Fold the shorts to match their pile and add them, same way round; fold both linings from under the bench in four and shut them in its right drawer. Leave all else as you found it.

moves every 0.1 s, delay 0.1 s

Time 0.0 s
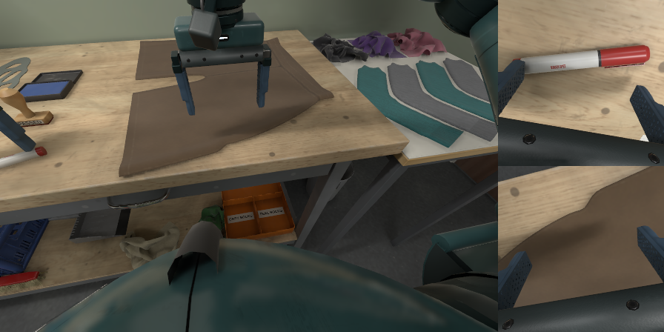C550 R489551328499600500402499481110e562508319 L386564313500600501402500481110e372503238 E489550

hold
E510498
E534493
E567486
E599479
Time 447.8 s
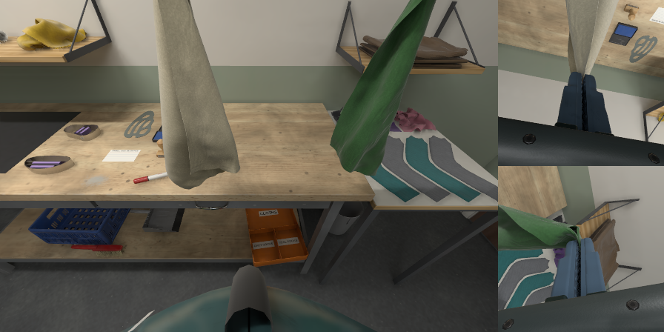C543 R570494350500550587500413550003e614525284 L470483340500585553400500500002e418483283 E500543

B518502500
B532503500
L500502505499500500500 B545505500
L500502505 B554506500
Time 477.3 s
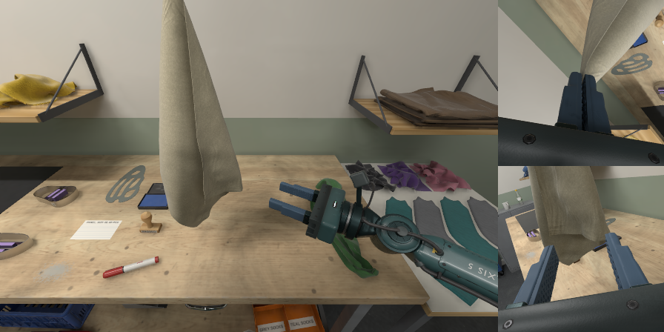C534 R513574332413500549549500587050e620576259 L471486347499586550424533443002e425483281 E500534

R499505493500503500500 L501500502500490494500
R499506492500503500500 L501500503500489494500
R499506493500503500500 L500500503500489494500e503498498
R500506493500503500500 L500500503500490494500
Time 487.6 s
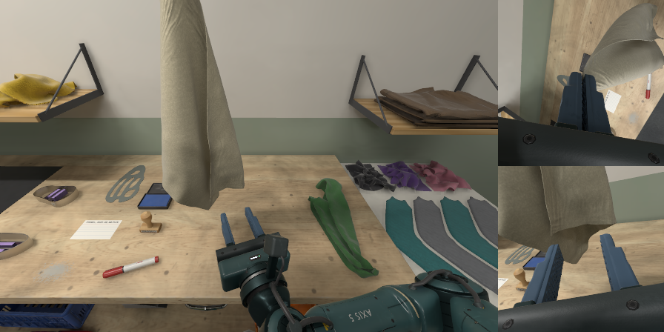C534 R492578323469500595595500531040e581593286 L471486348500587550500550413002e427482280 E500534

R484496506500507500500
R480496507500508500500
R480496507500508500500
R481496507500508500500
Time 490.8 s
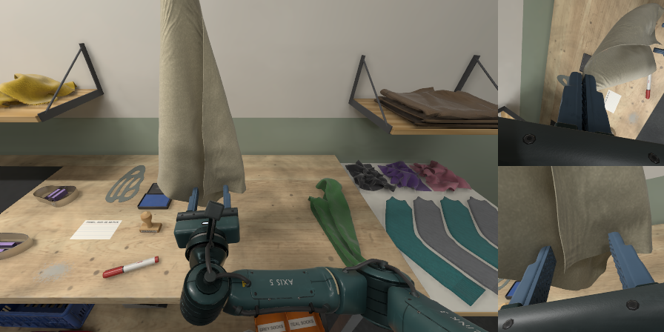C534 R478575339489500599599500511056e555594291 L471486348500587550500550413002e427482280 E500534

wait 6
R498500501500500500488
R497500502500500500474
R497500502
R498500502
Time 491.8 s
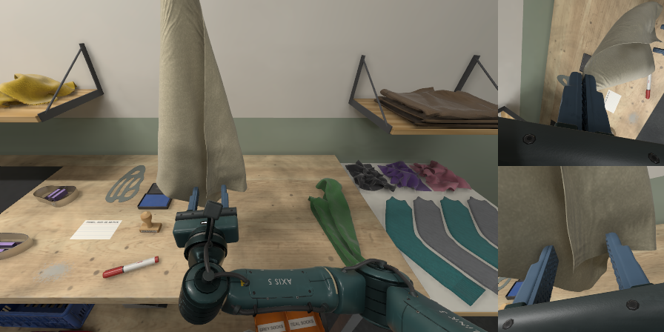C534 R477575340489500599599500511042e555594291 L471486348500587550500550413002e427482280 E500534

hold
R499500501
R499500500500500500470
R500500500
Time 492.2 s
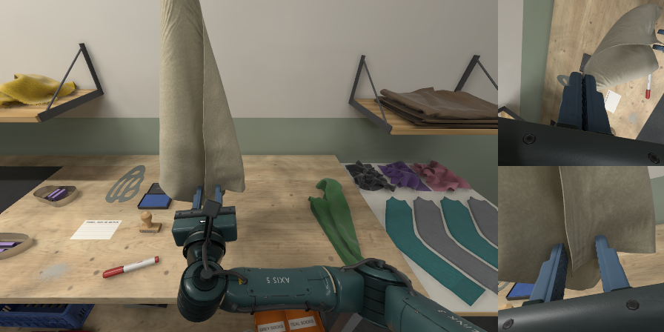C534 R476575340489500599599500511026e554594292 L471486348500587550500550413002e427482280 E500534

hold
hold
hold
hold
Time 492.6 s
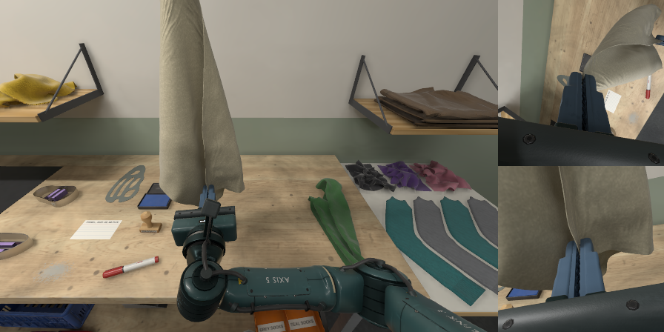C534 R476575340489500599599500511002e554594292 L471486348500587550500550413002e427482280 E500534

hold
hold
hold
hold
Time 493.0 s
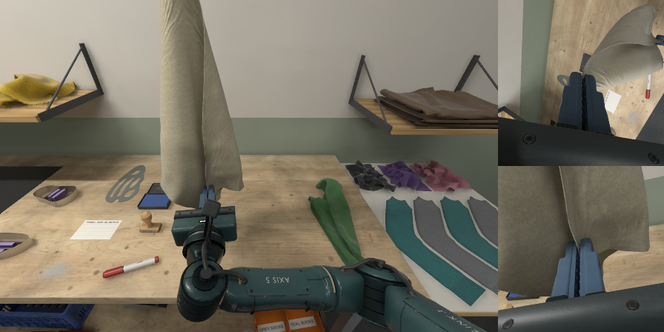C534 R476575340489500599599500511002e554594292 L471486348500587550500550413002e427482280 E500534

hold
hold
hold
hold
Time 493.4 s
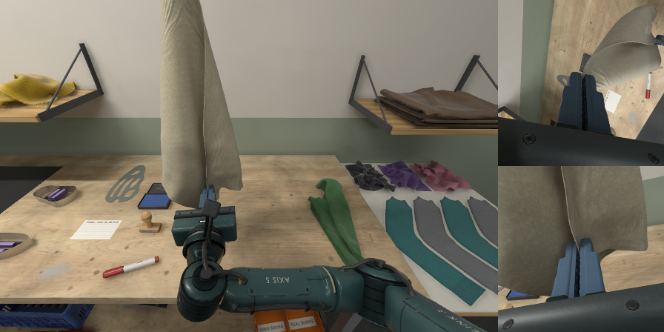C534 R476575340489500599599500511002e554594292 L471486348500587550500550413002e427482280 E500534

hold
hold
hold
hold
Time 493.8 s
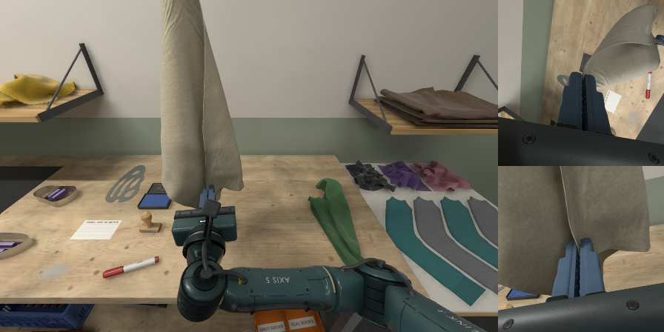C534 R476575340489500599599500511002e554594292 L471486348500587550500550413002e427482280 E500534

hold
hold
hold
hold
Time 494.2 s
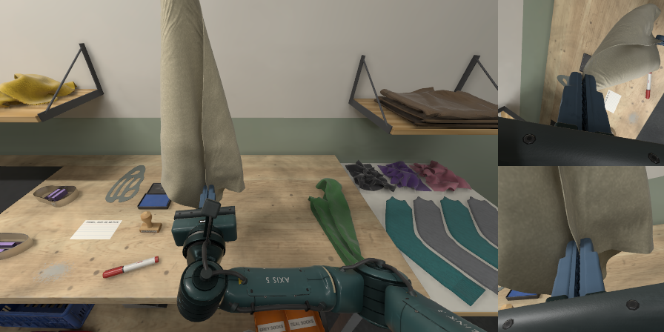C534 R476575340489500599599500511002e554594292 L471486348500587550500550413002e427482280 E500534

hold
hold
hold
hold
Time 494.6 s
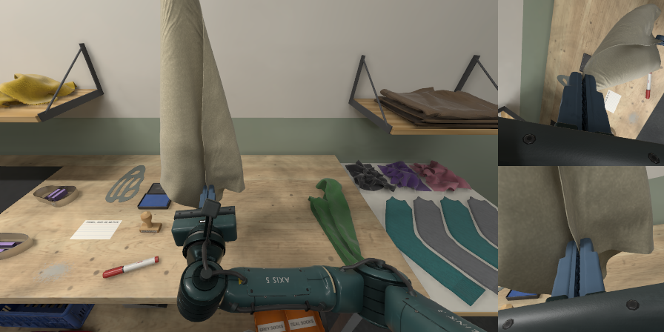C534 R476575340489500599599500511002e554594292 L471486348500587550500550413002e427482280 E500534

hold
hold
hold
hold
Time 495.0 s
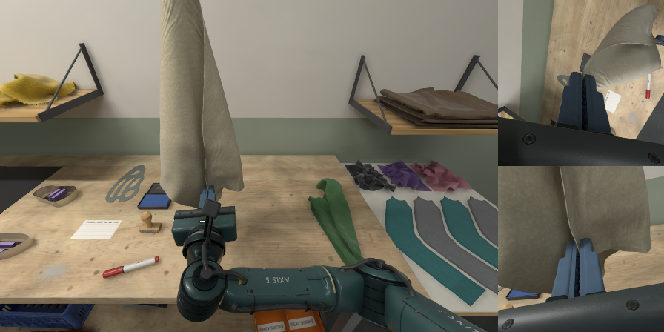C534 R476575340489500599599500511002e554594292 L471486348500587550500550413002e427482280 E500534

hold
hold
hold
R506498501500492500500e521494504 L497501500
R511495503500485500500 L494503499499500500500
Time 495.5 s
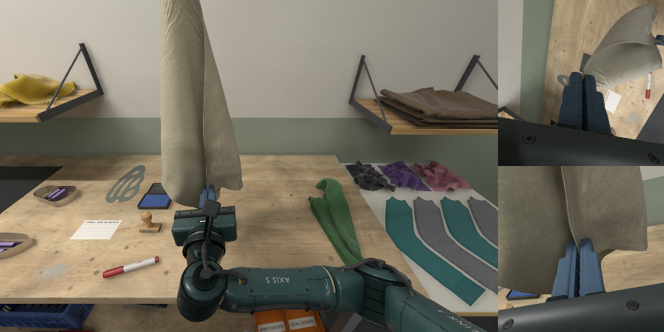C534 R476575340488500599599500512002e558593292 L471486348500587550500550413002e426482280 E500534

R514494503500482500500 L494503499
R514494502500481500500 L494503499499501501500
R514494501500481500500 L492503499499501501500
R514493502500482500500 L493504499
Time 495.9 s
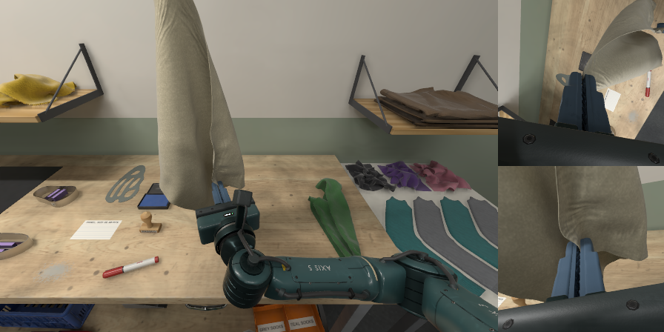C534 R482573341462500592592500538002e579587293 L468487348500587549499549413002e423482280 E500534

R514494502500482500500 L493504499499501500500
R514494501500482500500 L493503499499501500500
R514494500500481500500 L493503499499501500500
R514494500500481500500 L493504499499501501500
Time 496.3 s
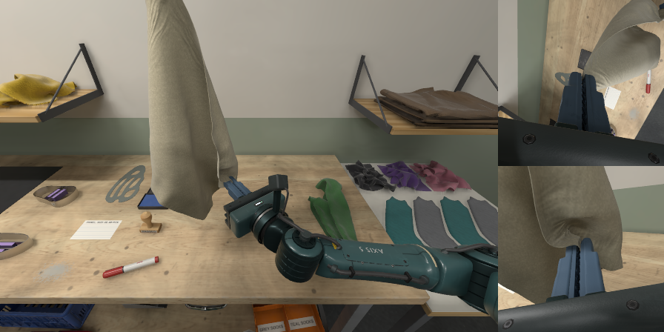C534 R488570341438500579579500562002e598577288 L465489347500588548498548412002e420483280 E500534

R513494500500481500500 L493505498
R512495500500482500500 L493506497499500500500
R512496500500482500500 L493507496498501500500
R513496499500481500500 L493507496
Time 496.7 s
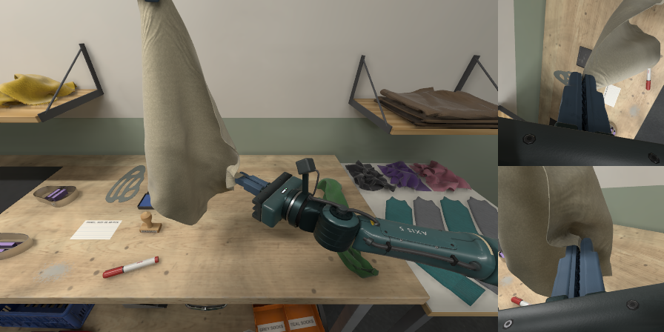C534 R494567341419500559559500581002e610568283 L462491347500589547497546412002e416485279 E500534

R513496499500481500500 L493506497
R513495499500482500500 L493506497499501500500
R513496498500482500500 L493507496
R514496498500481500500 L493507496499501501500
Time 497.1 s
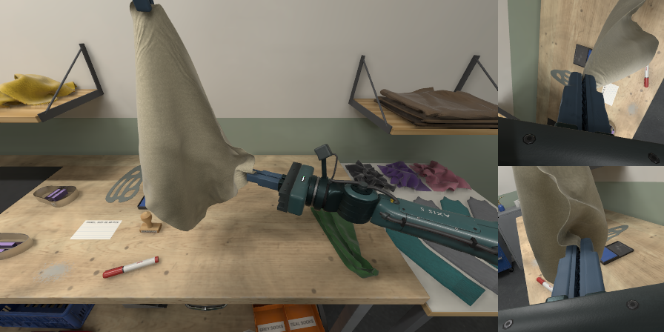C534 R500565341406500535535500594002e614563280 L459494345500589545495545411002e412486279 E500534

R514495498500481500500 L493506497
R514495498500483499500 L493507497498500500500
R512495496500490493500 L492511494498501500500
R512495495501497487500 L491515492
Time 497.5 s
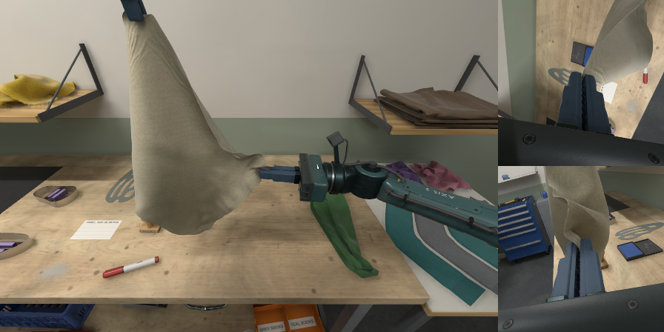C534 R507563340401502510510499599002e614559281 L456497343500590543494543410002e407488278 E500534

R512494494502501485500 L491517491499501501500e483506494
R513495494503502485500 L491517491498501501500e485505494
R514495494503502484500 L491517491
R513494495502502484500 L491517492499501500500
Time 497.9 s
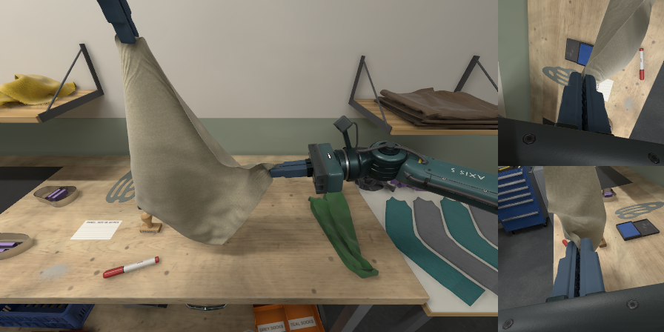C534 R511561338403521511511495599002e618549279 L453504340500591542492542410002e402490276 E500534

R513493495502502484500 L491517491498501500500
R513494494502502484500 L492517491498501500500
R512493494502502484500 L493518491498501501500
R511491494503502483500 L494519492
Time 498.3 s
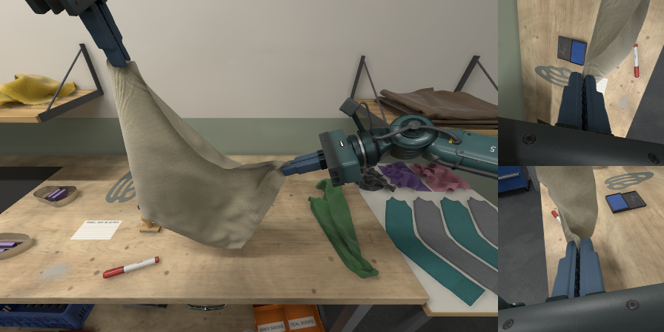C534 R518559335412545516512488599002e620534275 L449513336500591541490540409002e394495274 E500534

R511490493503502482500 L495520492499501501500
R510490493502502481500e496472497 L495520491499501500500
R510490493502502481500e494472498 L494519491498501500500
R511489493503502482500e493475498 L494520491498501500500
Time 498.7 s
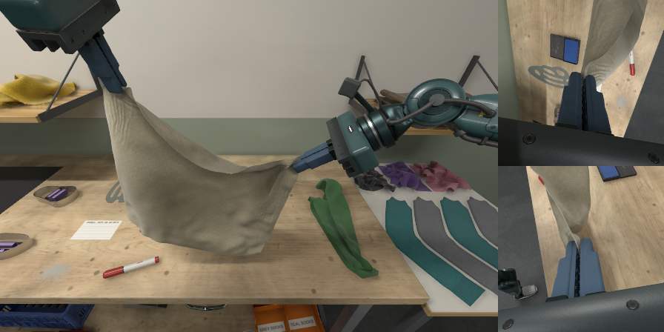C534 R522554332428566521511482598002e619523273 L446521332500592539489539409002e389500272 E500534

R511489493503502482500e493477498 L495520492499501501500
R510489493502502482500e490476500 L496519492499501501500
R508491492502502482500 L497517491498501500500
R506492492502502482500 L498515491498501500500
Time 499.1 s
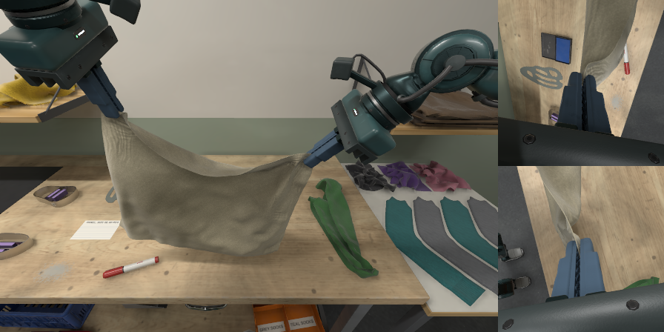C534 R526550329446580525509476597002e616515273 L445529329499593538487537408002e385503271 E500534

R504492492503502482500 L499514491499501501500
R504491492503503482500 L499514492499501501500e495503495
R505491492503503481500 L499514492499501500500
R505491492502502482500 L499514491499502500500
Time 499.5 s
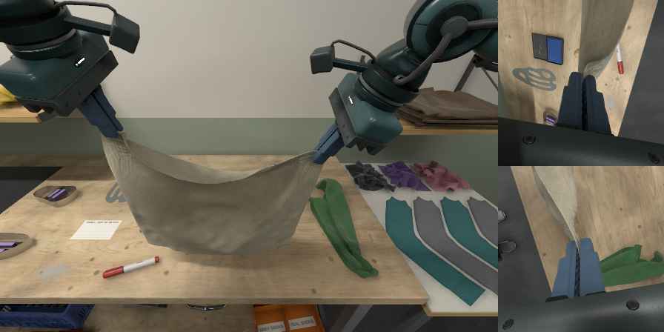C534 R529546325474592531505470595002e608502274 L444536325499593536485535408002e382506269 E500534

R504491491502502482500 L499515491498502501500
R504491492502502483500 L500513492
R503494495502501489500 L500508495
hold
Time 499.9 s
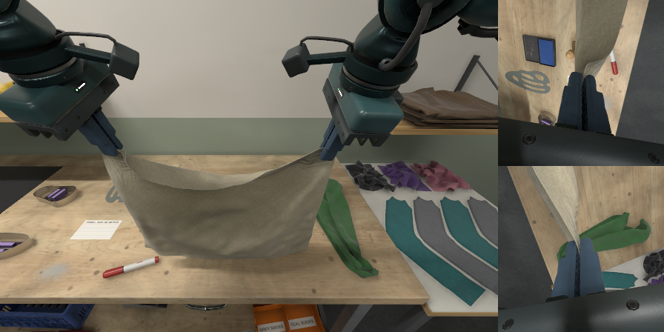C534 R531542322499594534500466594002e600494275 L444542321499594534483534407002e380508268 E500534

R501501500500500500500
hold
hold
hold
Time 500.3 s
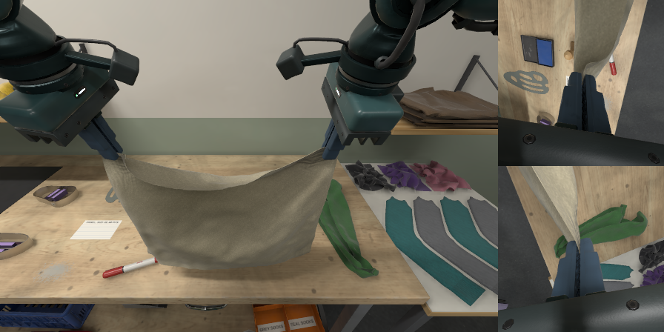C534 R531542321500594534500466594002e600494274 L444542321499594534483534407002e380508268 E500534

hold
hold
hold
hold
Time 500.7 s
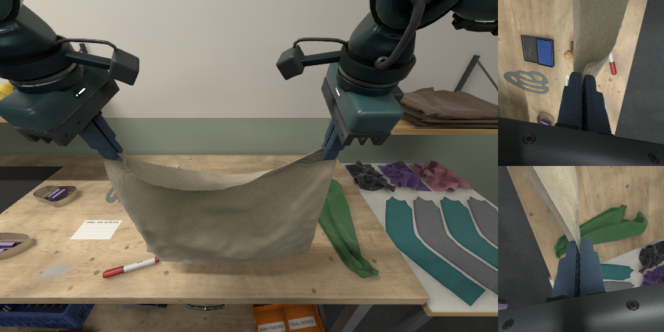C534 R531542321500594534500466594002e600494275 L444542321499594534483534407002e380508268 E500534

hold
hold
hold
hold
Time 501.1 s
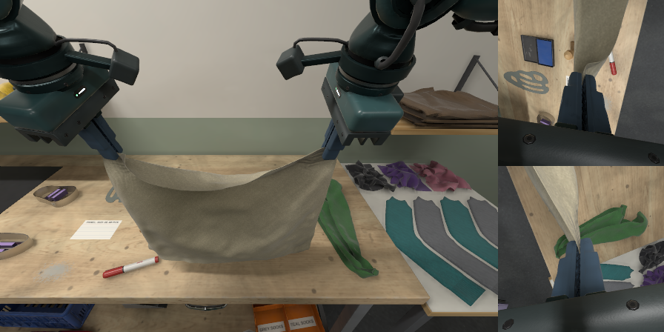C534 R531542321500594534500466594002e600494275 L444542321499594534483534407002e380508268 E500534

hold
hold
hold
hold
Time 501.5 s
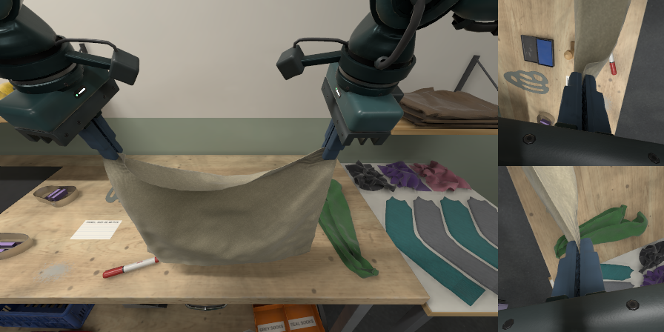C534 R531542321500594534500466594002e600494275 L444542321499594534483534407002e380508268 E500534

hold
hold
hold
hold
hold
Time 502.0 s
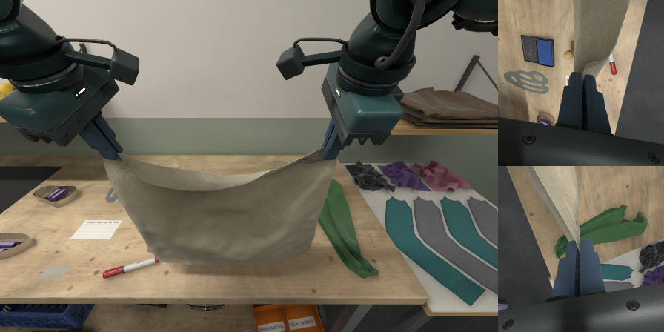C534 R531542321500594534500466594002e600494275 L444542321499594534483534407002e380508268 E500534

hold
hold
R500500498 L500500498
R501501489497500500500e502497495 L499501489497499500500
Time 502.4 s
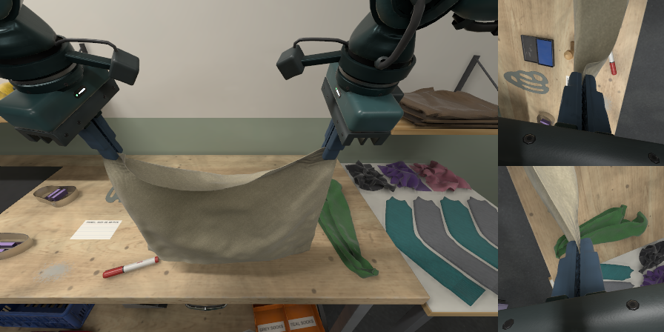C534 R531542321500594534500466594002e600494274 L444542321499594534483534407002e380508268 E500534

R503502479494500500500 L499502479494499500500
R504502474493500500500 L498502474493499500500
R504502474493500500500 L498503474493499499500
R504503475493500500500 L498503475493499499500
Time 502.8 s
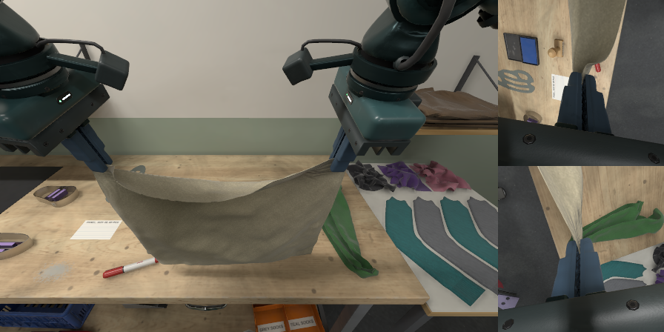C534 R532543313500596527500473596002e602494272 L443543312499596527484526405002e379508266 E500534

R504503474493500500500 L498503475492499500500
R504503474493500500500 L498503474492499500500
R504503476493500500500e504499493 L498502476493498500500e497499492
R502501485495500499500 L499501485
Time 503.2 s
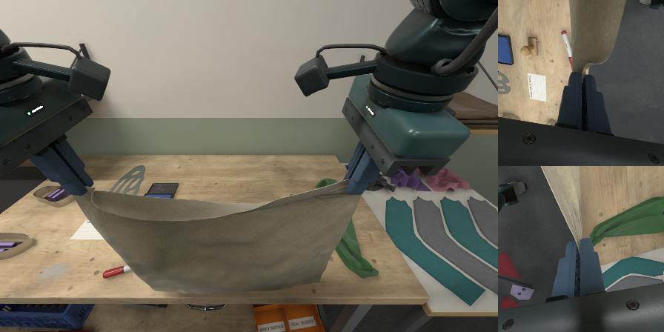C534 R534545301500599517500483599002e605495270 L442544301500599516486516402002e377510263 E500534

hold
hold
hold
L500500500
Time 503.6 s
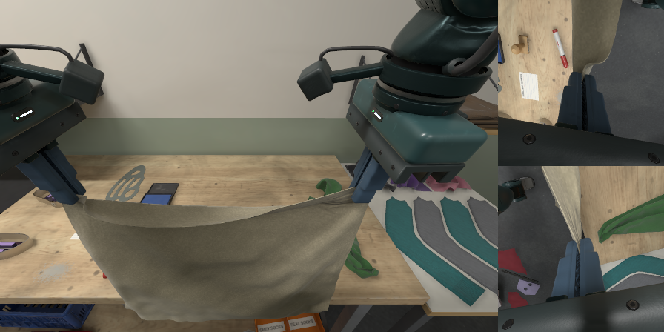C534 R534545299501599514499486599002e605494269 L442544298499599514487514402002e377509262 E500534

hold
hold
R500502500 L500502500
R500506500e501507500 L500506500e500506500
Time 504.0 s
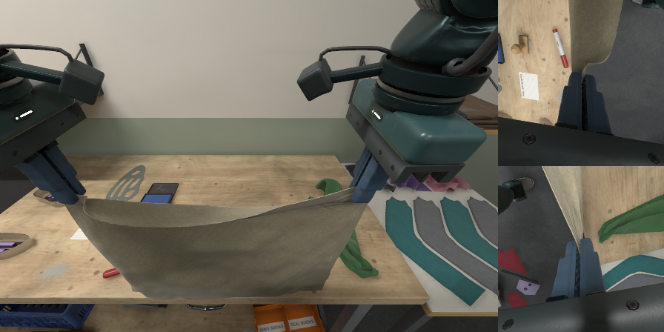C534 R534545299501599514499486599002e605494269 L442545298499599514487514402002e376509262 E500534

R500511500e501513500 L500511500e500512500
R500516500e500517500 L500515500e500517500
R500520500e501520500 L500519500e500519500
R500525500e501522500 L500525500e499522500
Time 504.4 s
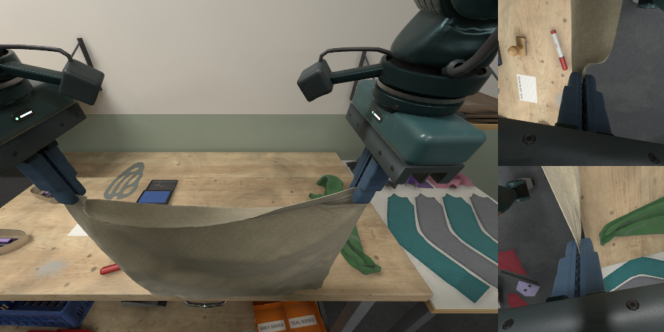C534 R534545299501599514499486599002e605494269 L442545298499599514487514402002e376509262 E500534

R500526500e501523501 L500527500e499524500
R500524500e501522500 L500524500e499523500
R500522500e501522500 L500522500e500522500
R500521500e501522500 L500521500e500521500
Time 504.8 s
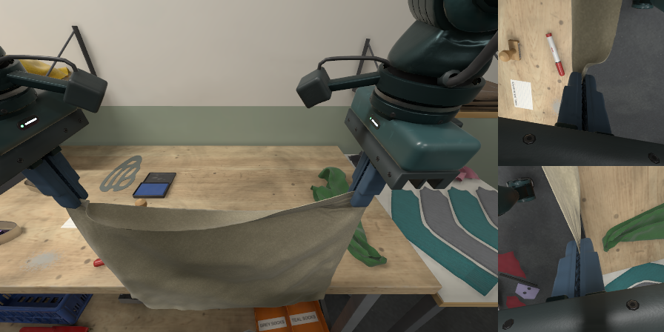C534 R534546299501599514499486599002e605495269 L442546298499599514487514402002e376510262 E500534

R500522500e501522500 L500521500e500522500
R500522500e500522500 L500521500e500522500
R500522500e500522500 L500522500e500522500
R500521500e500522500 L500522500e500522500
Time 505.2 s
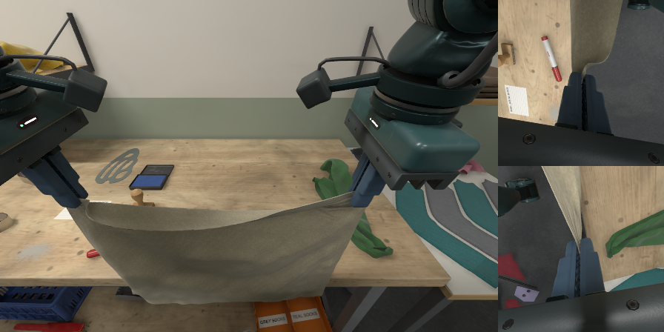C534 R534547299501599514499486599002e605495269 L442546298499599514487514402002e376510262 E500534

R500521500e500522500 L500521500e500522500
R500522500e500522500 L500522500e500522500
R500521500e500521500 L500521500e500521500
R500520500e500521500 L500520500e500521500
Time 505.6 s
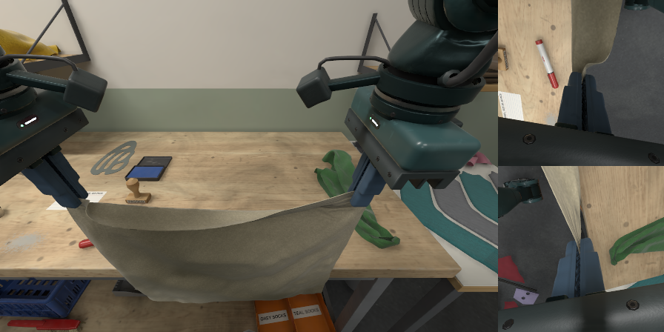C534 R534546299501599514499486599002e605495269 L442546298499599514487514402002e376510262 E500534

R500521500e500521500 L500521500e500521500
R500522500e501521500 L500522500e500521500
R500521500e501520500 L500520500e500520500
R500520500e501520500 L500520500e500520500
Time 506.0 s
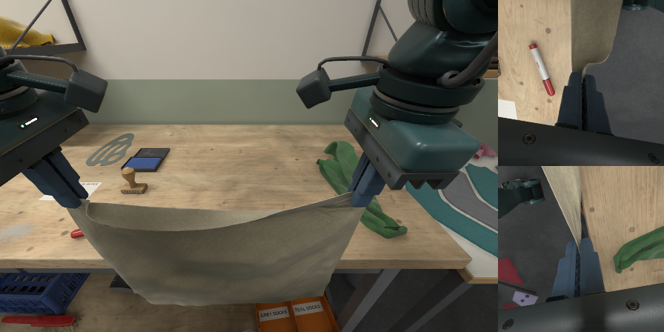C534 R534547299501599514499486599002e605495269 L442546298499599514487514402002e376510262 E500534

R500519500e500520499 L500520500e500520500
R500518500e500520499 L500518500e500520499
R500515500e500520498 L500514500e501519499
R500510500e500514499 L500510500e501513500
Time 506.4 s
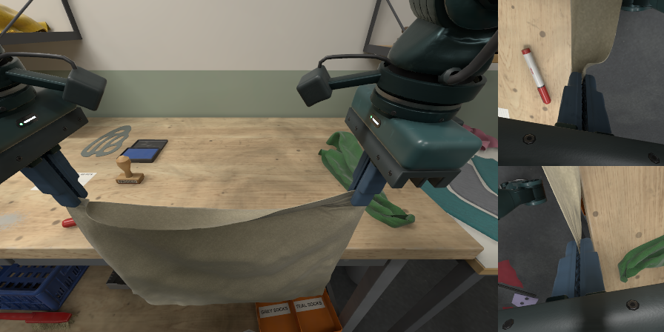C534 R534546299501599514499486599002e605493269 L442545298500599514487514402002e376509262 E500534

hold
hold
hold
hold
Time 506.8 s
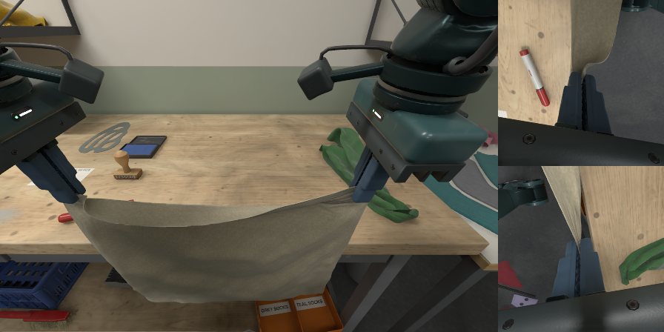C534 R534545299501599514499486599002e605494269 L442544298499599514487514402002e377509262 E500534

hold
hold
R501510506499500500500 L500511506499500493500
R502520511498500500500 L500521512498500487500
R502524514497500500500 L499525514497500484500
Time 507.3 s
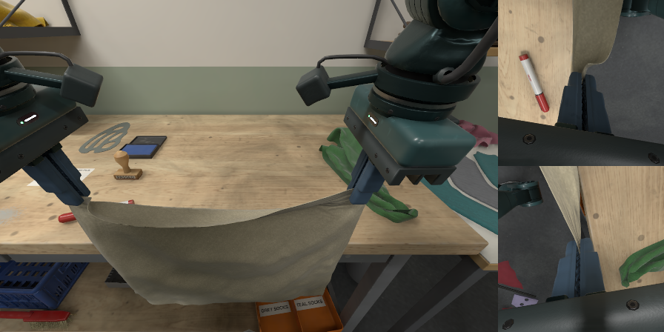C534 R535549301501599513500487599002e605496271 L442549301509599512488513402002e374514261 E500534

R502523514497500501500 L500524514497499484500
R502523513 L500524514497499484500
R502523514499500500500 L500523515498500485500
R502519517e497505508 L500518517500500491500
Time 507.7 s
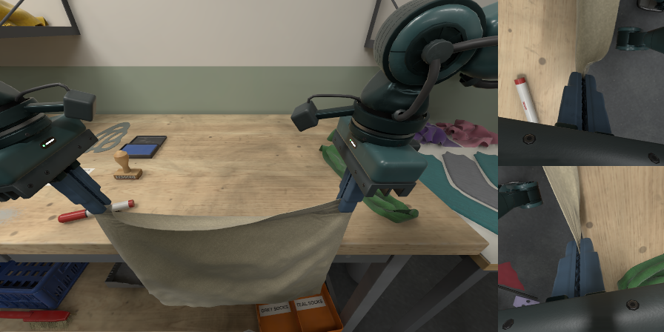C534 R536559307500600509500491600002e605501276 L442559307532594508491512401002e369526257 E500534

R500514520501500500500 L500514519502500497500
R500512520502500500500 L500512520
R500512521503500500500 L500512521502500500500
R500512521503500500500 L500513521503499500500
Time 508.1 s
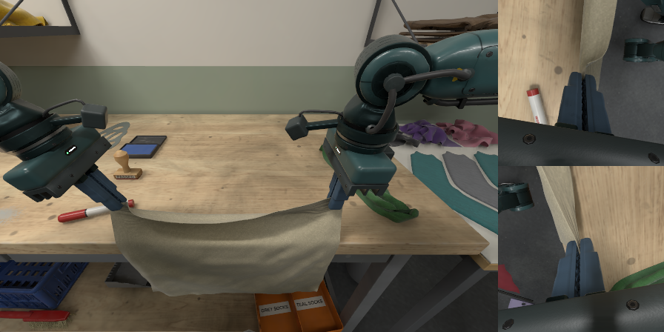C534 R536565316500599511500489599002e603503280 L442565316534593510492514401002e370527260 E500534

R500512521503500500500 L500512521503500500500e504497508
R500508521 L500508522503500500500
R500504522502500500500 L500503523
R500503523503500500500 L500503522502500500500
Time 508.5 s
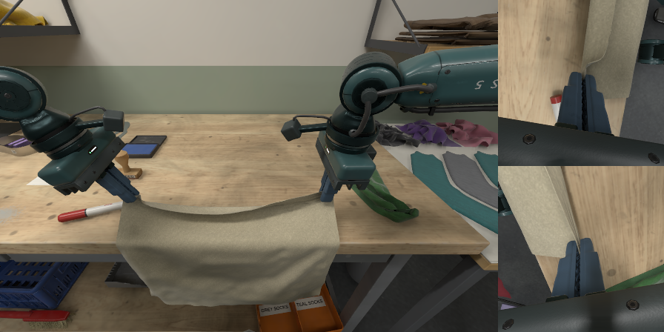C534 R536568326500599514500486599002e601505283 L442568326534593514492518402002e372525265 E500534

R500503523503500500500e494500506 L500502522503500500500
R500502523503500500500 L500502523503500500500
R500502523503500500500 L500502523503500500500
R500503523 L500503523
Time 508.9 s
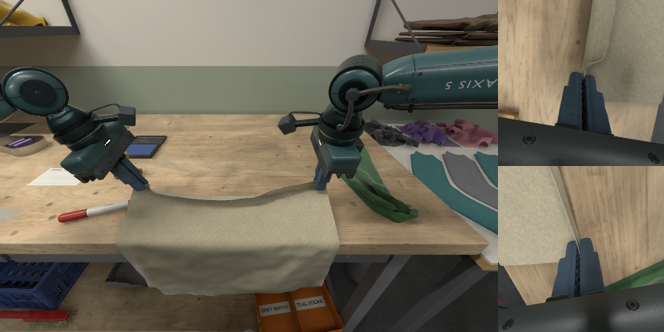C534 R536569336500598518500482598002e598506287 L442569336534592517492521403002e375525270 E500534

R500502522502500500500 L500502522502499500500
R500500521503500500500 L500500521503499500500
R500498519503500500500 L500498519503500500500
R500498519502500500500 L500497519
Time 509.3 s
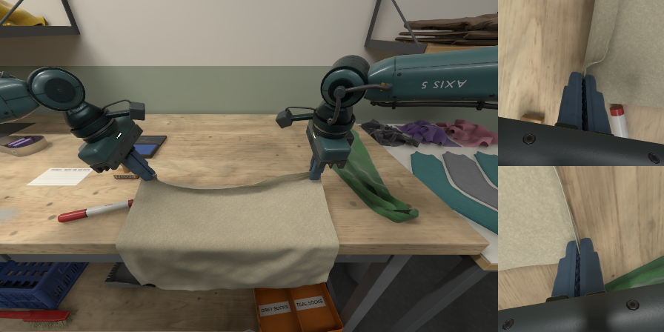C534 R536569345500598521500479598002e595507290 L442569345534592521492525403002e378524275 E500534

R499498519502499500500 L500498518502500500500e508496510
R499498519502500500500 L500499518502500500500e508495509
R500498518502500500500 L500498518502500500500
R500498518502500500500 L500497519502500500500
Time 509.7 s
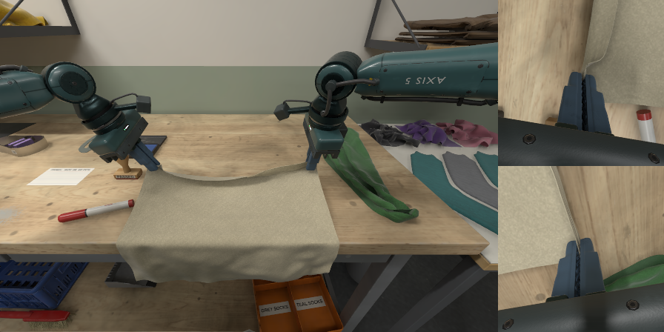C534 R536568353500597524500476597002e592508292 L442568353534591522492527404002e381523279 E500534

R500497518503500500500 L500497519502500500500
R500492515503500500500e494497502 L500493515503499500500
R500488512503500500500e494494500 L500488512503500500500
R500485510 L500485510503500500500
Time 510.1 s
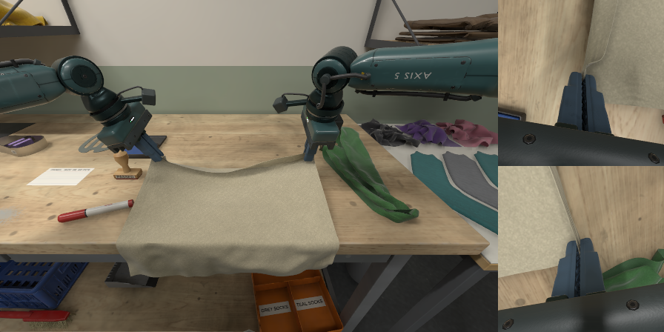C534 R536565360500596527500473596002e589507294 L442565360534590526492530405002e384522282 E500534

R500486511502500500500 L500486510502500500500
R500486511503500500500 L500486511502500500500
R500487510 L500486510502500500500
R500492506 L500492505502500500500
